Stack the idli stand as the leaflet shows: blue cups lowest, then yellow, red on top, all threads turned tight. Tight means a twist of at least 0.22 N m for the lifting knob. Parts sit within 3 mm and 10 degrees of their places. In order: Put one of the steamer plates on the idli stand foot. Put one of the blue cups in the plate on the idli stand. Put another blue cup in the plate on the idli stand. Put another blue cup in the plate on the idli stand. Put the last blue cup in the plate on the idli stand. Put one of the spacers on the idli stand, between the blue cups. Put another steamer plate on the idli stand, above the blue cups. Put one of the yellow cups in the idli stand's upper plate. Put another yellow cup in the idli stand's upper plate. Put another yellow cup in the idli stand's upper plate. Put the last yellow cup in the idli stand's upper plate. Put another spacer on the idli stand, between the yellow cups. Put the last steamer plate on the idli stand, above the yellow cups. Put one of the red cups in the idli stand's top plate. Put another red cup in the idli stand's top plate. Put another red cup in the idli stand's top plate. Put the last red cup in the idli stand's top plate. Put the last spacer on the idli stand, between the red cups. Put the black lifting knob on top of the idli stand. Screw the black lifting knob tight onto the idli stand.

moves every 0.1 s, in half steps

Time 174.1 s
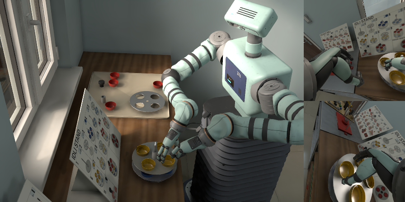C536 R528743496500600500430500429066t513500605i518579605m503579605e532706586 L535710465478593530586504551026t514487591i513434591m505464562e634655440

R501524501
R501526501
R501520501t500502500i500498500m500497500
R501510504t500504500i500492500m500492500
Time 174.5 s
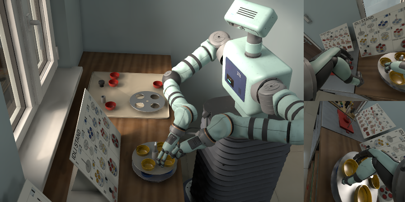C536 R528748496500600500430500429064t513501605i518578605m503578605e533709587 L535710465478593530586504551026t514487591i513434591m505464562e634655440

R501502504t500504500i500490500m500495500
Rt500504500i500496500m500495500
Rt500504500i500497500m500495500
Rt500504500i500498500m500496500
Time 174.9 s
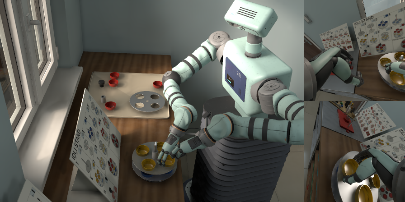C536 R528749496500600500430500429054t513505605i517571605m503572605e533709587 L535710465478593530586504551026t514487591i513434591m505464562e634655440

Rt500504500
R501494501t500502500i500499500
R501492501t500507500i500496500m500498500
Rt500513499i500492499m500496499
Rt500514499m500495499
